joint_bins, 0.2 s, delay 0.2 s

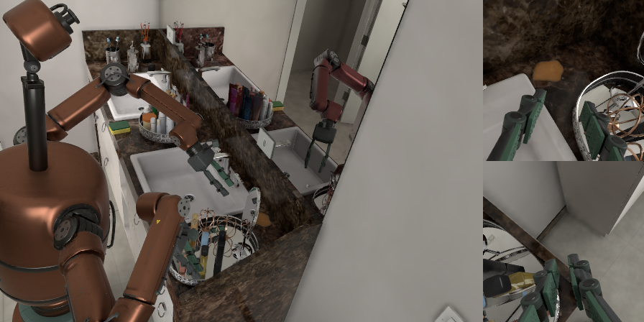R joints -44 84 88 135 -90 110 76, 302 -494 1037, 31 -37 -88, -77 -64 0, 16. L joints 126 32 -101 84 -72 29 21, 617 -246 1036, 39 -62 -69, -84 -53 0, 50. Torso joints 279. Camera -123 -1010 1982, 58 55 -61, 75 -64 13

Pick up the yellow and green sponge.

128 128 128 128 128 128 128 30 128 128 128 128 128 128 128 92 128
